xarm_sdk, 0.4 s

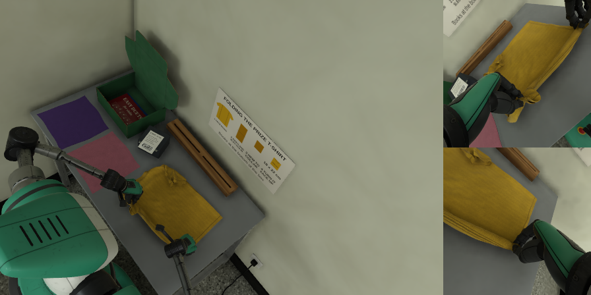R 388 -89 47, -20 4 -98, 98 7 -19, 0, tips 16 46 121, 17 60 126, 4 58 125, -13 52 122, -28 54 110. L 343 191 86, -17 -2 -98, -96 23 17, 0, tips 15 -39 125, 22 -53 127, 2 -51 125, -12 -47 122, -28 -49 109. Base. Camera 7 -356 1534, 48 30 -82, 74 -64 19
right.set_servo_cartesian([388.3, -88.6, 47.4, -168.9, -2.9, 93.5])
right.set_gripper_position(0)
right.move_thumb(15.6, 46.4, 121.1)
right.move_index(16.5, 60.4, 125.9)
right.move_middle(4.2, 57.9, 125.4)
right.move_ring(-12.8, 51.6, 121.9)
right.move_little(-27.6, 53.8, 109.6)
left.set_servo_cartesian([343.0, 191.0, 86.4, 170.5, -3.5, -102.6])
left.set_gripper_position(0)
left.move_thumb(14.6, -39.3, 125.2)
left.move_index(21.7, -53.3, 126.5)
left.move_middle(2.4, -51.3, 124.8)
left.move_ring(-12.3, -47.2, 121.8)
left.move_little(-27.5, -49.0, 108.8)
base.move(0.0, 0.0, 0.0)

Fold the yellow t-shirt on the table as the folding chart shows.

right.set_servo_cartesian([399.6, -87.0, 48.4, -161.1, -1.7, 93.2])
right.move_thumb(19.1, 67.6, 109.4)
right.move_index(20.2, 39.6, 117.8)
right.move_middle(4.7, 47.7, 120.7)
right.move_ring(-12.8, 51.6, 122.0)
right.move_little(-27.6, 54.2, 109.6)
left.set_servo_cartesian([381.5, 194.8, 89.9, 163.8, -1.9, -94.3])
left.move_thumb(20.0, -76.0, 105.9)
left.move_index(19.3, -31.0, 116.3)
left.move_middle(4.4, -42.9, 120.8)
left.move_ring(-12.0, -47.9, 121.7)
left.move_little(-27.5, -48.9, 108.7)
base.move(0.0, -0.1, 0.0)
